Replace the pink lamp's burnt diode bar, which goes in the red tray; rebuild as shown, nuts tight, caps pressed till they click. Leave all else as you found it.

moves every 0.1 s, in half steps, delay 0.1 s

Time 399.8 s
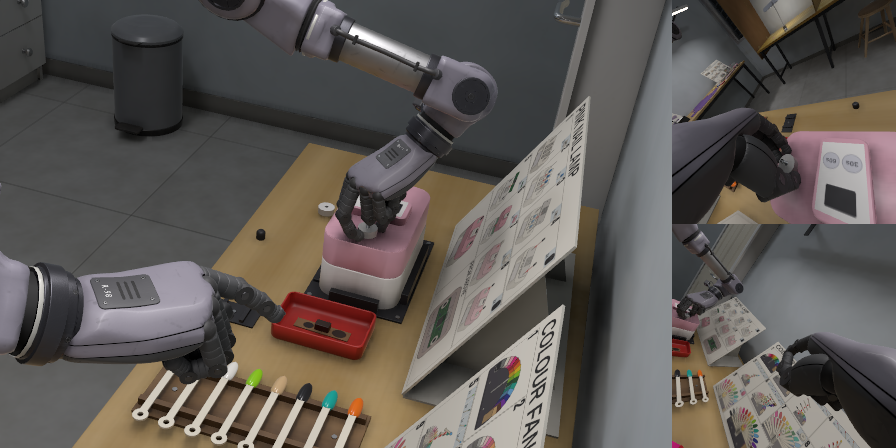C532 R484617382544588520579452537000t532578595i526610622m505541564r489537559l473536554e368569378 L525661507500600500584500554031t518476624i523429625m505430625r488458558l472461552e475581518

L500498500498450499500t497502500r500502507l501502506
L500498500497466500500l500501504
L501500498497482500500r500500503l500500503
hold
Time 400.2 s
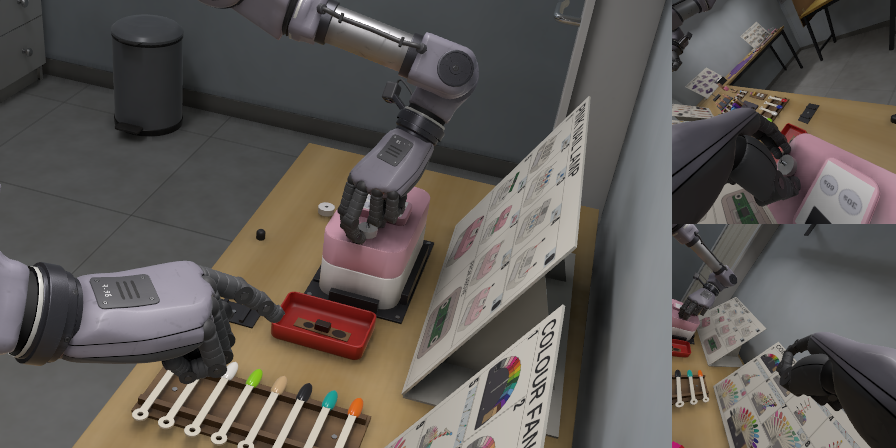C532 R484617382544588520579452537000t532578595i526610622m505541564r489537559l473536554e368570378 L525661507500600500567500575034t515478624i523429625m505428625r489460565l473462559e471581524

hold
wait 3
L498502499
hold
hold
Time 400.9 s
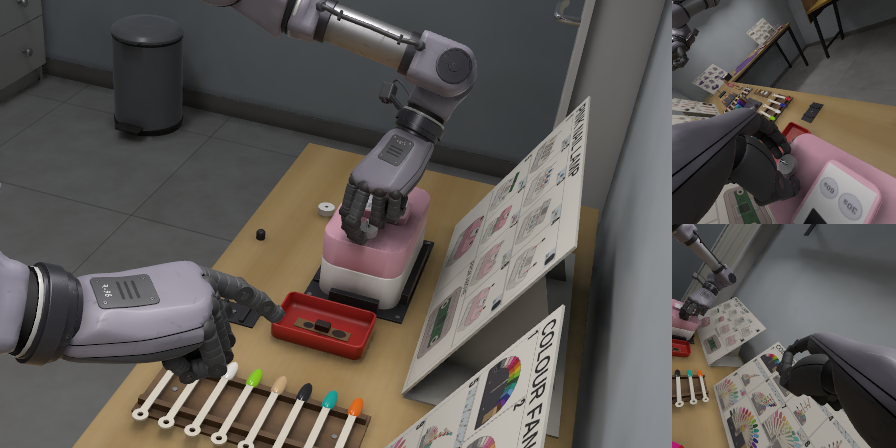C532 R484617382544588520579452537000t532578595i526610622m505541564r489537559l473536554e368570378 L525661507500600499566500575034t515478624i523429625m505428625r489460566l473462559e471581525

hold
Lt500497501i500504500m500502501
Lt500494501i500505500m500506501
Lt500491500i499506500m500509500
L500502500500502500500t500493500i499505500m500506500
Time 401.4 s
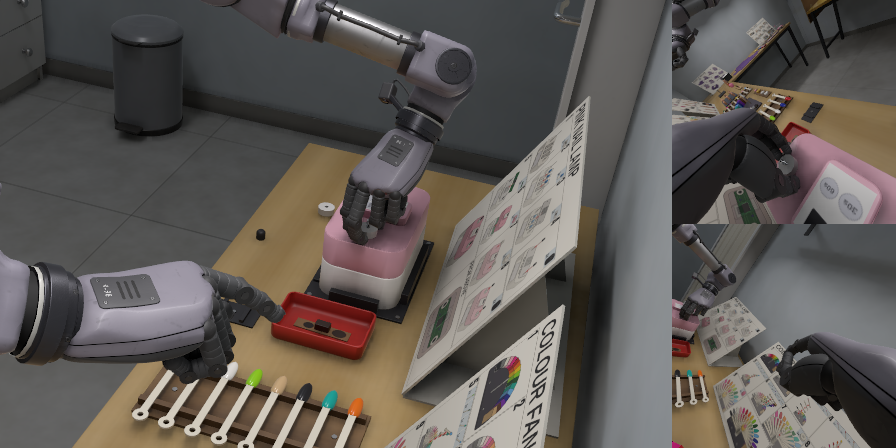C532 R484617382544588520579452537000t532578595i526610622m505541564r489537559l473536554e368570378 L525661507500600500566500575024t515473625i522433626m505434626r489460566l473462559e471581525

Lt500498499i500501499m500501499
L500502500500504500500t501489497i500506498m500504498r500500499l500500499
L500502500500512500500t502478493i499511497m500509496r500500497l500500497
L500500500500524500500t503472490i499514496m500512495
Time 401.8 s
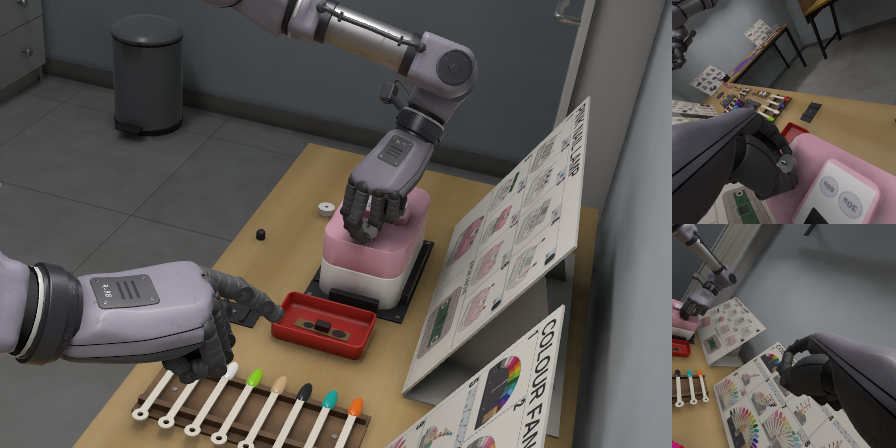C532 R484617382544588520579452537000t532578595i526610622m505541564r489537559l473536554e368570378 L525661507500600500570500572019t515470624i522435625m505436625r489460565l473462558e472581523

L500500497500542500500t502474490m500512495r500500497l500500498
L500500497500556500500t502473490i499516495m500513495r500500497l500500498
L498500499500562500500l500500498
L498500499502562501500t498474490r500500497l500500498
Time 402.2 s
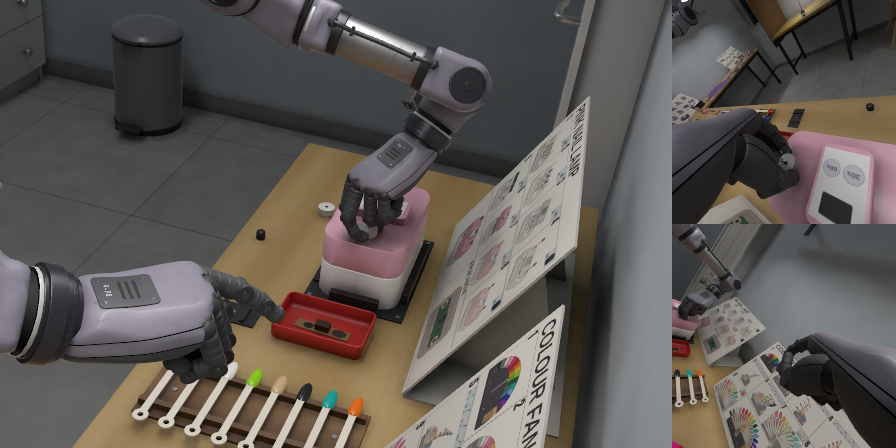C532 R484617382544588520579452537000t532578595i526610622m505541564r489537559l473536554e368570378 L525661507501600499593500536017t520469624i522435625m505439624r489460561l473462555e477581515

L499500502502550501500
L499500502502536501500t496473489m500510496r500499497l500499498
L498500503502518501500
Lt499475490m500507497r500499498l500499498
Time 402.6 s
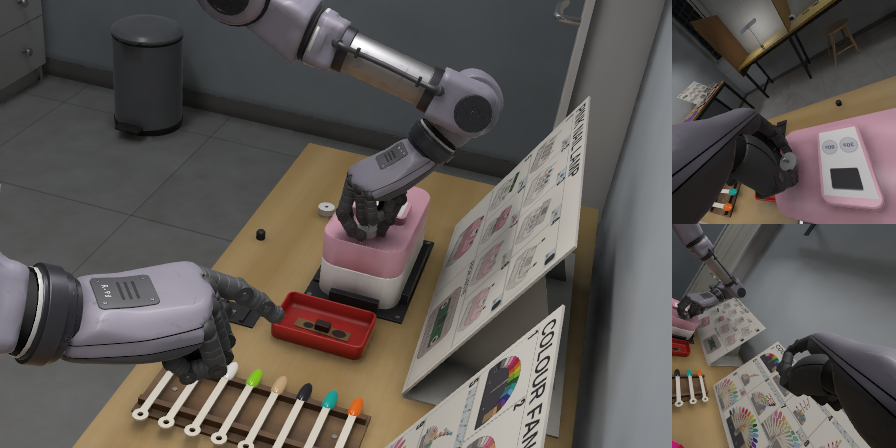C532 R484617381544588520579452537000t532578595i526610622m505541564r489537559l473536554e368570378 L525661506500600499599500515016t516469624i522434626m505440624r488459558l473461553e478581508

Lt499476491i499515495m500506497r500499498l500499498
Lt499478492i499514496m500505498r500499499
Lt499484495i499511497m500504498
Lt500494498i500504499m500501499l500500501
Lt500501500i500500499m500500499r500501501
Li500499500m500499500
L498502506501496498500
L499500504501486498500t500500499i500499500m500499500
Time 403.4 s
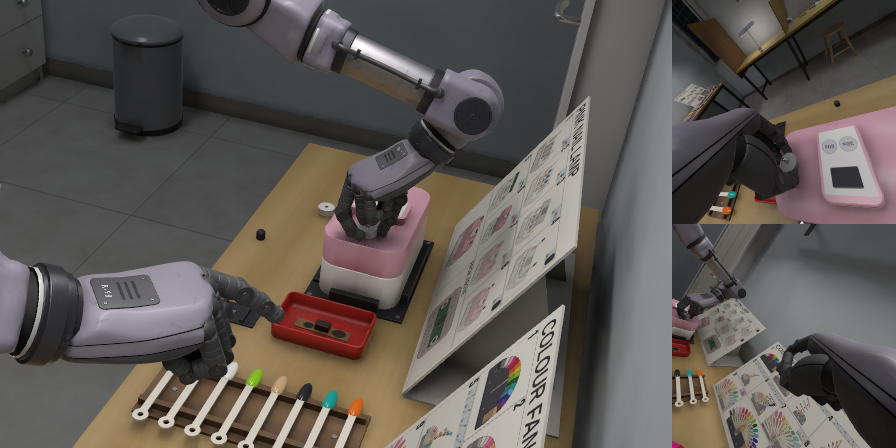C532 R484617382544588520579452537000t532578595i526610622m505541564r489537559l473536554e368570378 L525661507500600500599500515021t516472625i522432626m505438624r488459557l472460552e478581508

L499500504500474500500t500502500i500497500m500498500
L499502504500458500500t500506500i501494500m500492500r500500502l500501502
L499500504500444500500t500507500i500496500m500490500r500501505l500501504
L499500502500436500500t499506500i500497500r500501506l500502505
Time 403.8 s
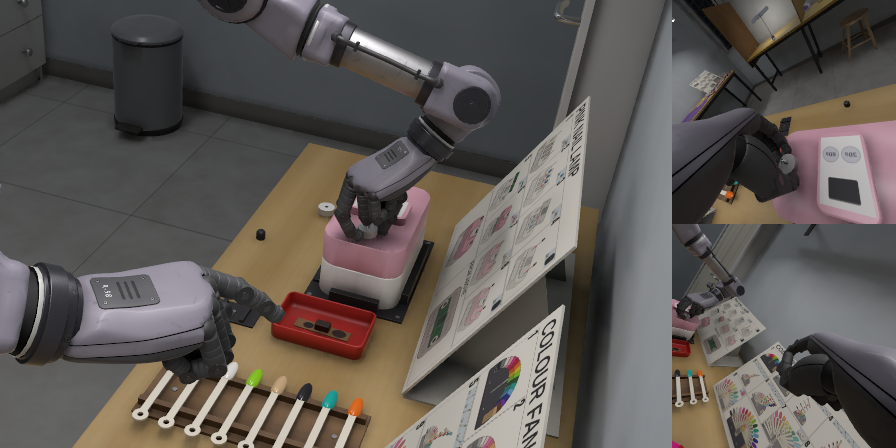C532 R484617382544588520579452537000t532578595i526610622m505541564r489537559l473536554e368569378 L525661507500600500593500538029t516476624i523429626m505433625r488459558l473461553e476581515

L500500500500436500500t499501500m500497501r500501506l500501504
L501500498498450499500m500500501l500501503
L501500498497464500500m500501500r500500502l500500502
L500500500497480500500i500501500m500501500r500500501
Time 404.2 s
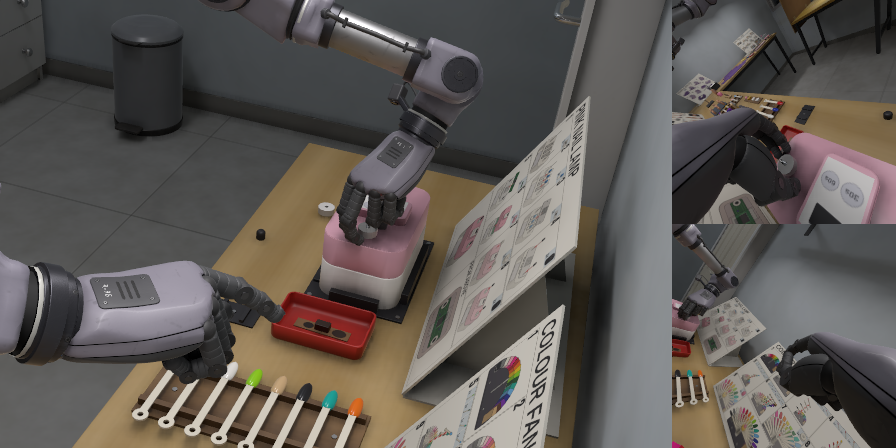C532 R484617382544588520579452537000t532578595i526610622m505541564r489537559l473536554e368569378 L525661507500600500568500573035t515478624i523427625m505428625r489460565l473463559e472581524

L500500500
hold
hold
Lt500496500i500504500m500504500
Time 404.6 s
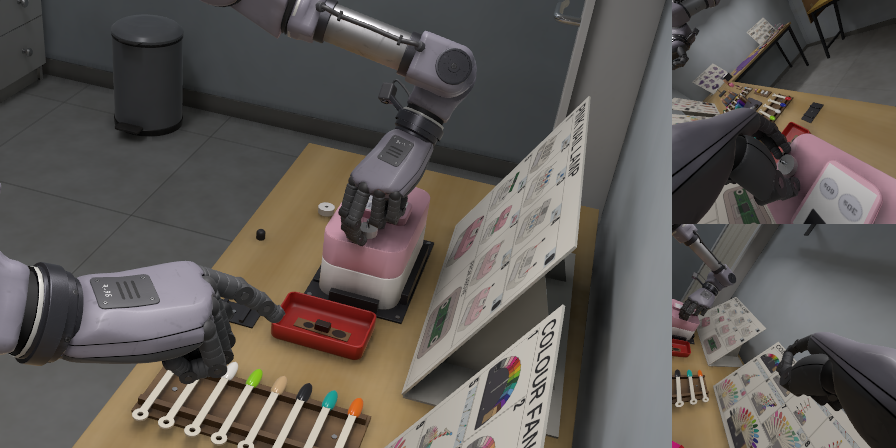C532 R484617382544588520579452537000t532578595i526610622m505541564r489537559l473536554e368570378 L525661507500600500566500575034t515478624i523428625m505429625r489460566l473462559e471581525

L500500500500502500500t500493500i500505500m500505500
Lt500495500i499505500m500505500
Lt500495500i499505500m500505500
L500502500500502500500t500496500i499505500m500505500
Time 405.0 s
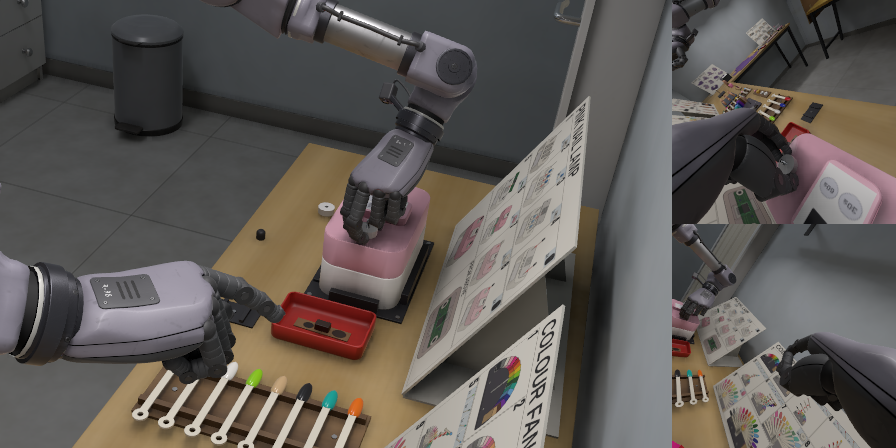C532 R484617382544588520579452537000t532578595i526610622m505541564r489537559l473536554e368570378 L525661507500600500567500574023t515473625i522434626m505435625r489460566l473462559e471581524

L500502500500504500500t500499500i500501500m500501500
L500502500500512500500t501489497i500506498m500504498r500500499l500500499
L500502500500524500500t502479493i499511496m500509496r500500497l500500497
L501500498500542500500t503473489i499515495m500512494
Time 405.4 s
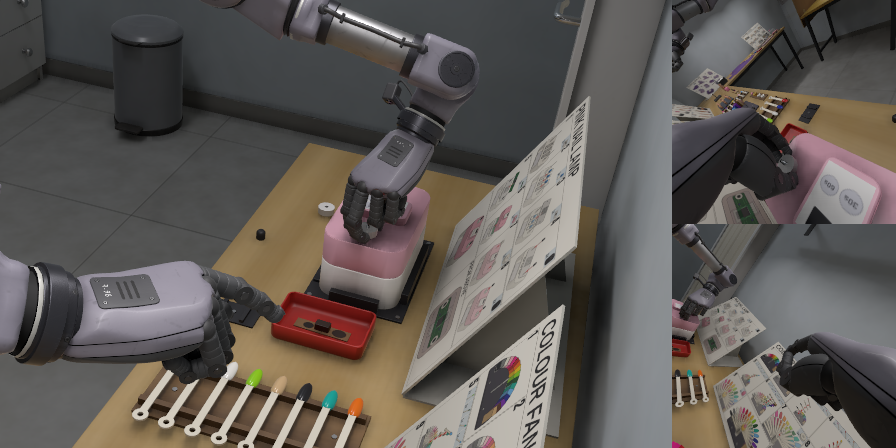C532 R484617382544588520579452537000t532578595i526610622m505541564r489537559l473536554e368570378 L525661507500600500574500567019t515470624i522435625m505436625r489460564l473462558e473581522

L501500498500556500500t502474490r500500497l500500498
L501500498500562500500t501474490i499516495m500512495r500500497l500500498
L498500499500560500500l500500498
L498500499503550500500t497474490r500500497l500500498
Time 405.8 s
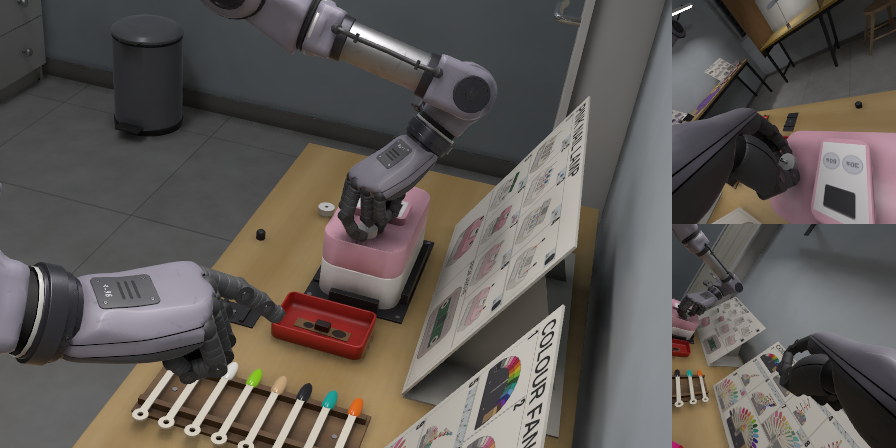C532 R484617382544588520579452537000t532578595i526610622m505541564r489537559l473536554e368570378 L525661507500600499596500526017t521469624i522435625m505440624r489460560l473462555e478581512

L499500502503534500500
L499500502500520500500t494474490m500508497r500499497l500499498
hold
Lt493474489l500499498
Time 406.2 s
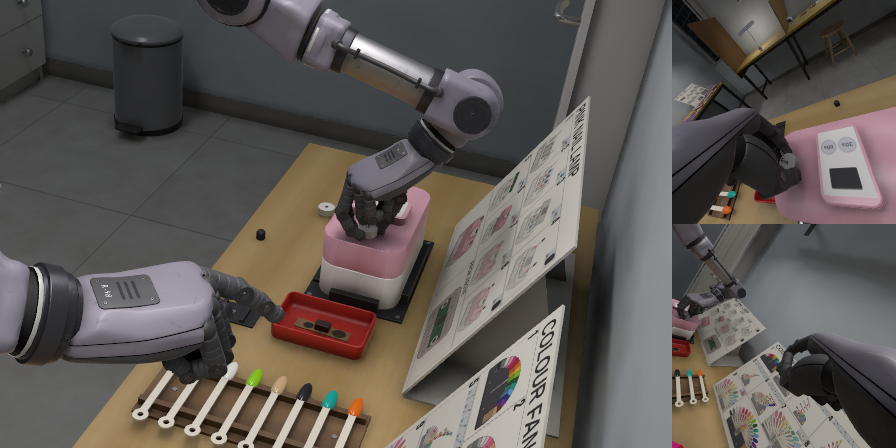C532 R484617382544588520579452537000t532578595i526610622m505541564r489537559l473536554e368570378 L525661507500600499599500515017t521469624i522435626m505439624r488459557l473462553e478581508

Lt492474490m500509496r500499499
Lt495481493i499513496m500507497
Lt498493498i500504499m500503499
Lt501500500i500499500m500500499r500501501l500500501
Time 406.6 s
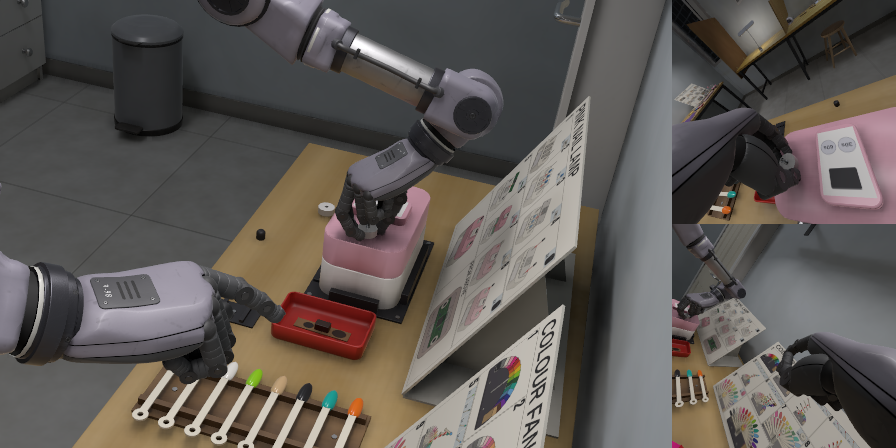C532 R484617382544588520579452537000t532578595i526610622m505541564r489537559l473536554e368570378 L525661507500600499599500515018t521470624i522434626m505439625r488458556l473461552e478581508

Lt501500500m500499500
Lt500501500i500499500m500499500
Li500499500m500499500
Lt499502500i500497500m500497500
Lt497506500i501494500m500491500r500500502l500501502
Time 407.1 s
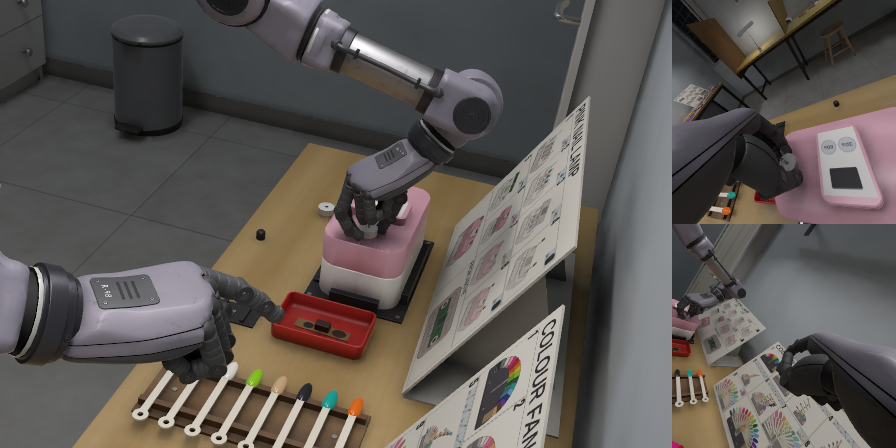C532 R484617382544588520579452537000t532578595i526610622m505541564r489537559l473536554e368570378 L525661507500600499599500515022t522472624i522432626m505437625r488459557l473461553e478581508

Lt495507500i501494500m500490500r500501505l500501504
Lt495504500i500495499m500494500r500501506l500501505
L500498500m500499500r500500505l500500504
L500492500t498499500i500501500r500500504l500500503
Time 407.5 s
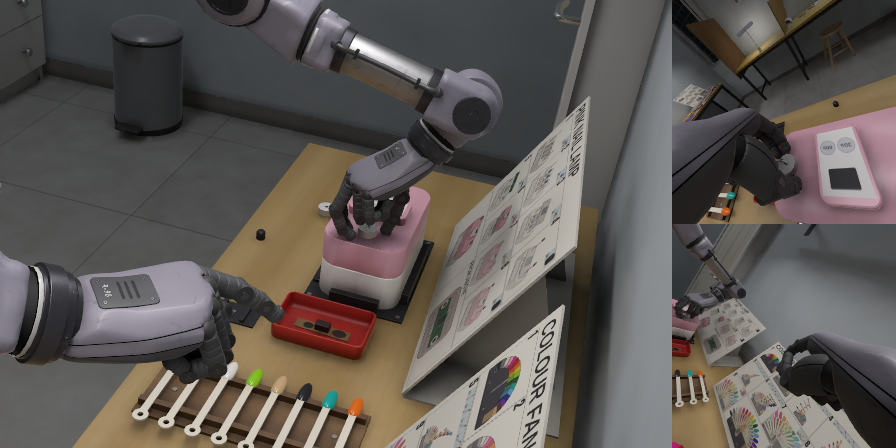C532 R484617382544588520579452537000t532578595i526610622m505541564r489537559l473536554e368570378 L525661507500600499599500514036t516478624i523426625m505428625r489460563l473462558e478581508

L500486500i500503500
L500488500
Li500502500
L500500500
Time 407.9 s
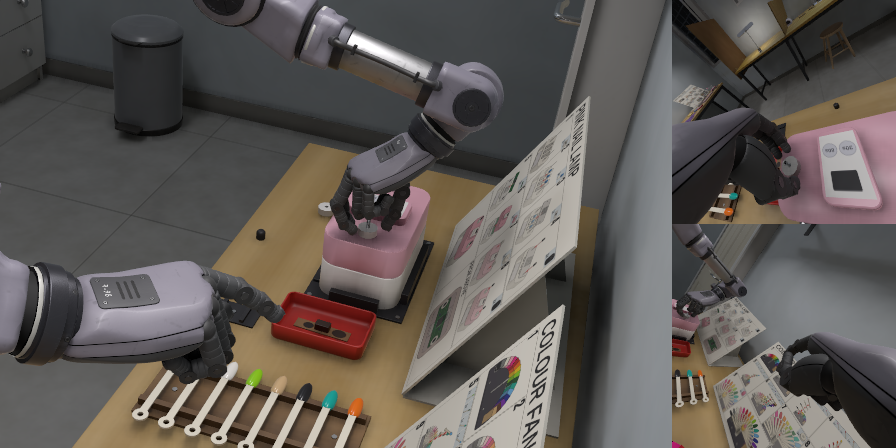C532 R484617382544588520579452537000t532578595i526610622m505541564r489537559l473536554e368570378 L525659507500600499599500514033t515477624i523429625m505429625r489460566l473462559e477581509

hold
L500500500500498500500
L500494500500490500500t500497499m500501500
L500488500500478500500t500490498i500504499m500504499r500499498l500500498
L502478501500456500500t500499500i500499500m500499500r500499500l500500501
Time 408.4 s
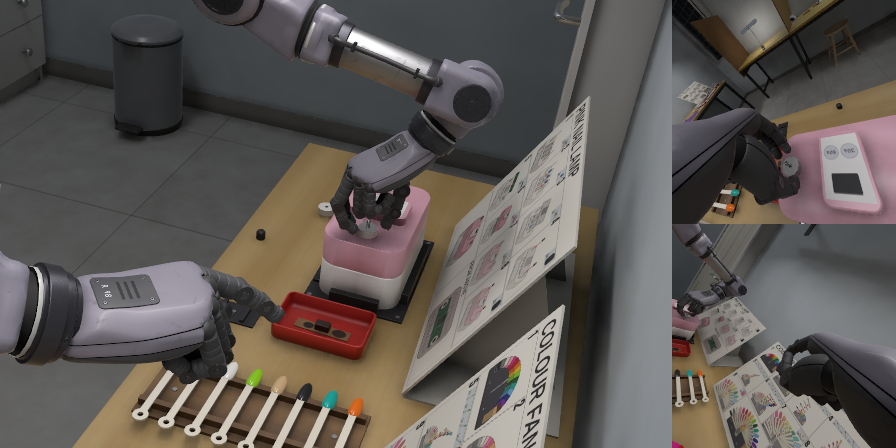C532 R484617382544588520579452537000t532578595i526610622m505541564r489537559l473536554e368570378 L525658507500600500597500523028t515473623i523430625m505430624r489460565l473462559e476581511

L500468503500436500500t500495500i500503500m500502500r500500499l500500499
L498462506500416500500t500506501i500498501m500499501r500500501l500500501
L496464512500406500500
L491478530497400500500r500500501
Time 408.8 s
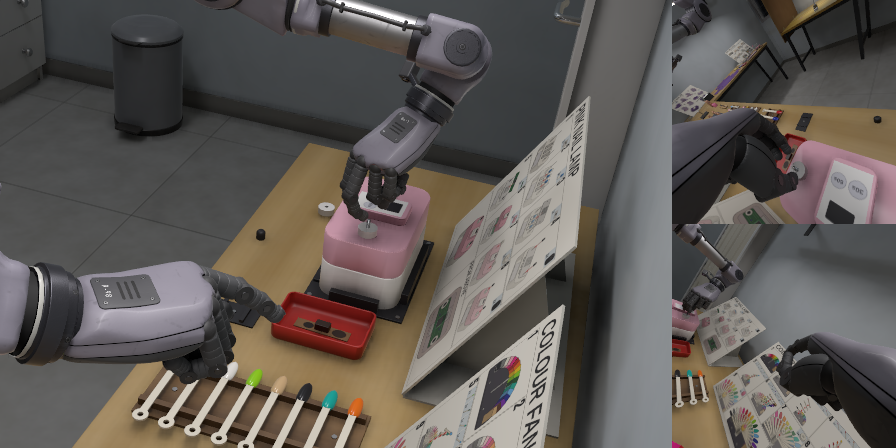C532 R484617382544588520579452537000t532578595i526610622m505541564r489537559l473536554e368569378 L525651508501600501569499572029t515475624i523430625m505430625r489460565l473462559e468580529

L487496550497400500500
L485508563497396500500
L484512567497394498500
L483514572497392498500
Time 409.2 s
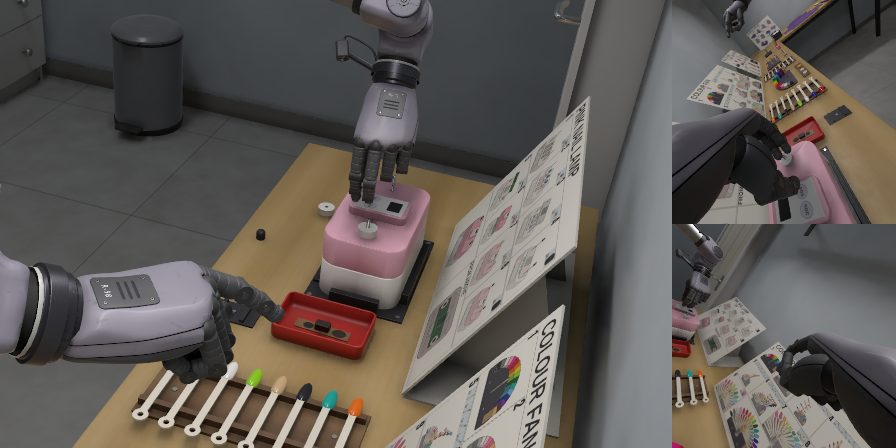C532 R484617382544588520579452537000t532578595i526610622m505541564r489537559l473536554e368569378 L521652522499600501489499599032t515477624i523429625m505430625r489460566l473462559e452570555

L482514573498392499500
L483514569500398497500
L484514564500404497500
L486514558500414497500
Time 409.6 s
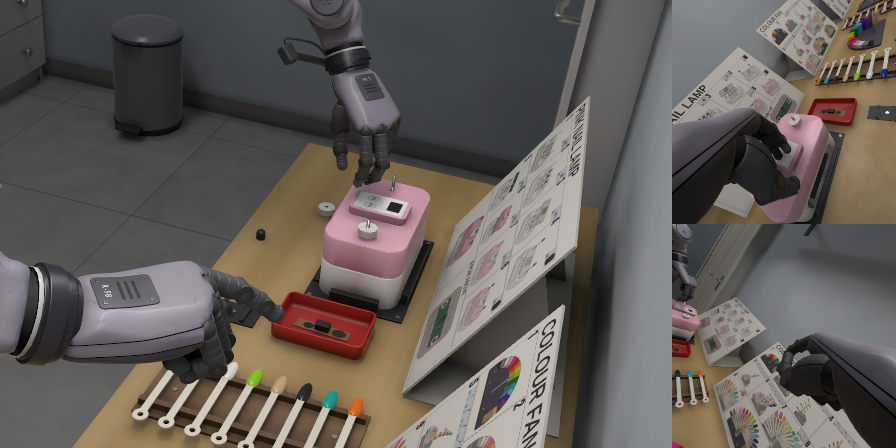C532 R484617382544588520579452537000t532578595i526610622m505541564r489537559l473536554e368569378 L518655537498600499424499565032t515477624i523429625m505430625r489460566l473462559e437560565

L487512552502422497500
L488512548502426497500
L489514546501430498500
L490516545501432498500
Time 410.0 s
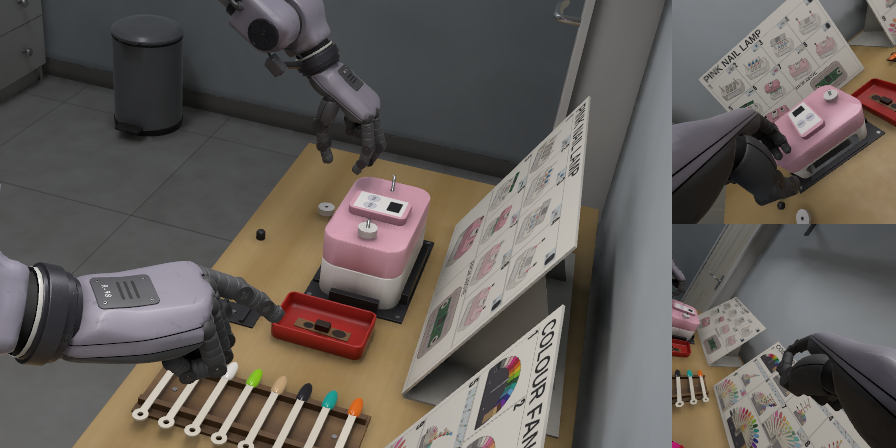C532 R484617382544588520579452537000t532578595i526610622m505541564r489537559l473536554e368570378 L516657548499600499401499516032t515477624i523429625m505430625r489460566l473462559e427562560

L489520544501430498500
L488540545503430500500
L489564546504430498500
L493576534502444497500
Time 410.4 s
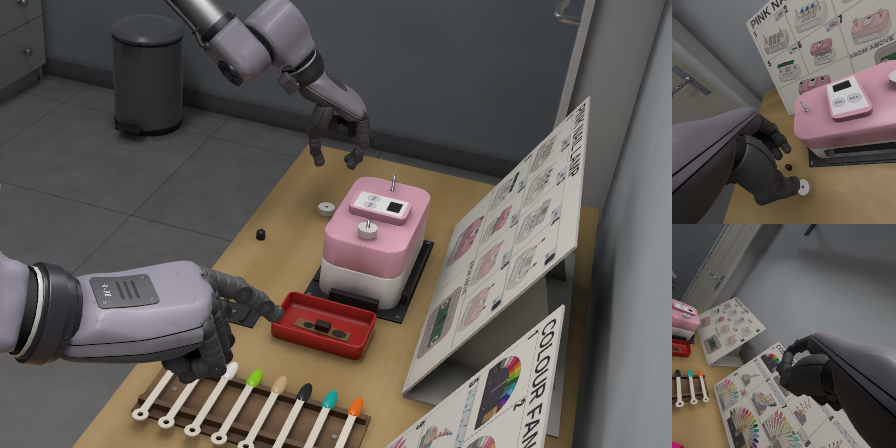C532 R484617382544588520579452537000t532578595i526610622m505541564r489537559l473536554e368570378 L513667557500600499406500466032t515477624i523429625m505430625r489460566l473462559e425568552

L494576523501464498500
L496562512502480501500
L499540504502492501500
L499524502
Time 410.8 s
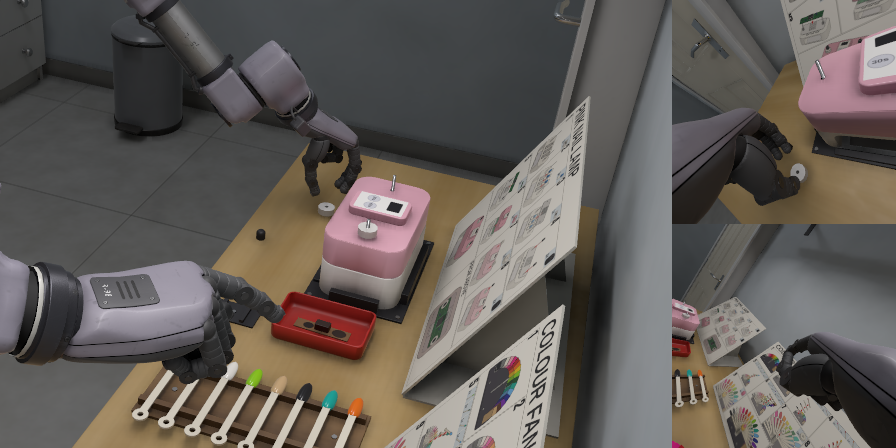C532 R484617382544588520579452537000t532578595i526610622m505541564r489537559l473536554e368570378 L513678559500600500411500454032t515477624i523429625m505430625r489460566l473462559e432575544

L497514500
L498506499
L500502500
L500502500
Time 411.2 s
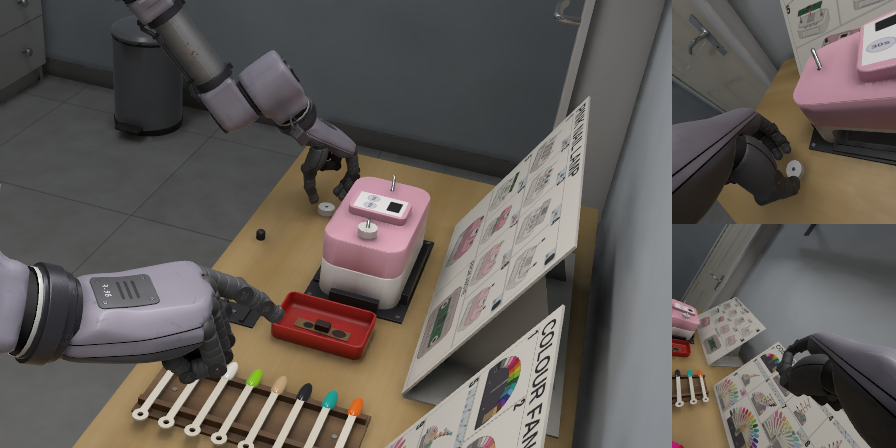C532 R484617382544588520579452537000t532578595i526610622m505541564r489537559l473536554e368570378 L512680559500600500411500454032t515477624i523429625m505430625r489460566l473462559e433576543

hold
hold
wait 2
L500510500
L498522499
